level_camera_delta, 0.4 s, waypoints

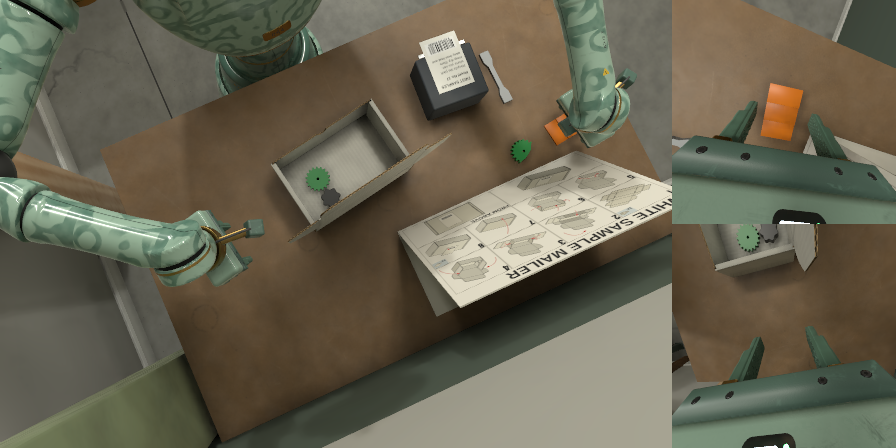R -170 870 45, 15 98 10, 56 0 -83, 59. L 503 1012 307, 28 94 18, 52 1 -85, 72. Base. Camera 1051, 1 100 9, 100 -1 0

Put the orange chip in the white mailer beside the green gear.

R500500500 L500524500500501500499 B500500500
